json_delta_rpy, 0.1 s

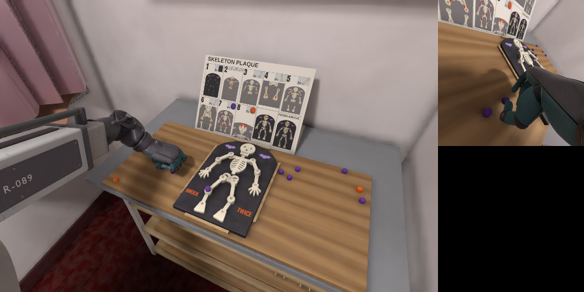R 548 218 797, -1 -1 -100, 77 -64 0, 9, tips 18 28 104, 18 68 105, 6 36 87, -9 32 78, -18 32 70. Base. Camera 296 -323 1382, 49 57 -66, 72 -69 -6

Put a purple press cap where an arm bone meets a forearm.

{"arm": {"position": {"x": -0.8, "y": 0.9, "z": -4.9}}}
